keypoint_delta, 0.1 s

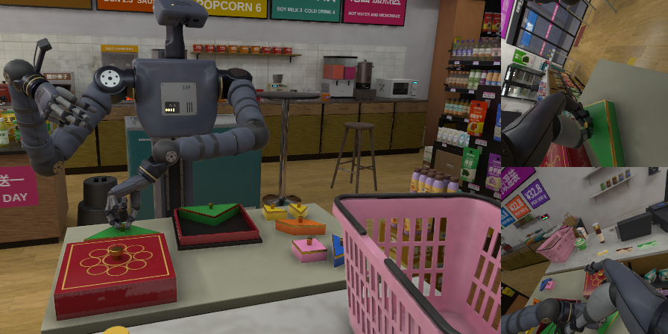R -401 139 1014, 84 50 21, 18 9 -98, 96, tips 15 -12 123, 23 106 124, 6 106 125, -10 40 66, -21 39 59. L -331 428 1009, -1 93 -38, 100 4 6, 5, tips 15 -35 124, 23 -55 125, 6 -56 125, -10 -41 58, -21 -40 53. Base. Camera 482, 0 25 97, 100 -2 0

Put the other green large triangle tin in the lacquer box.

R500499500t500500500i500500500m500500500r500499500l500500500 L501470501494500499505500499t502484494i498508497m499507497r499499499l500500500
